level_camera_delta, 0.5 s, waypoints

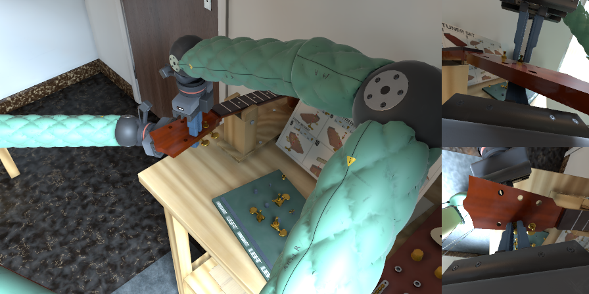R -68 695 751, 0 100 0, 45 0 89, 9. L -76 746 756, 90 -17 -40, -41 0 -91, 0. Base. Camera 1719, -1 71 70, 100 1 0

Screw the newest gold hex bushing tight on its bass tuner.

R500501499500393501511 L500497500499500499500 B500500500
